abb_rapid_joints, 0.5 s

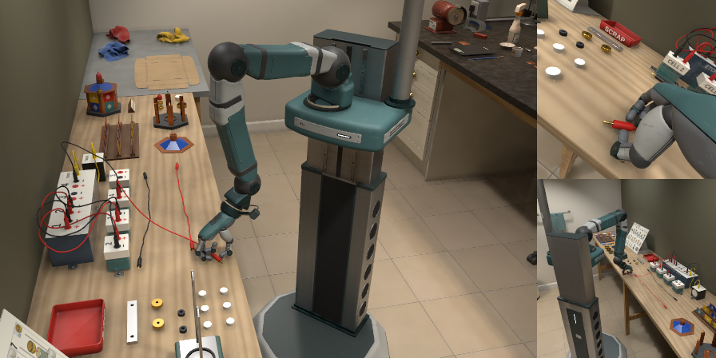R joints 20 71 123 -54 23, 453 -116 -5, 15 19 -97, 79 -62 0, 10, tips 18 29 106, 18 64 107, 7 44 74. Torso joints 829. Base. Camera 1353 645 947, -72 -47 -50, -55 83 1
MoveAbsJ [20.2,71.3,123.2,-53.8,22.7], vmax, fine, tool0;
g_MoveTo 9.8;
Set_thumb [17.9,29.4,105.7];
Set_index [17.6,64.4,107.4];
Set_middle [6.6,43.8,73.7];
Set_torso [828.6];
Set_base [0.0,0.0,0.0];

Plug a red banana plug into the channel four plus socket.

MoveAbsJ [20.2,71.7,122.9,-53.7,22.8], vmax, fine, tool0;
g_MoveTo 1.4;
Set_thumb [17.9,34.4,106.7];
Set_index [18.3,56.3,107.9];
Set_middle [6.6,43.3,73.7];
Set_base [-0.1,0.0,0.0];
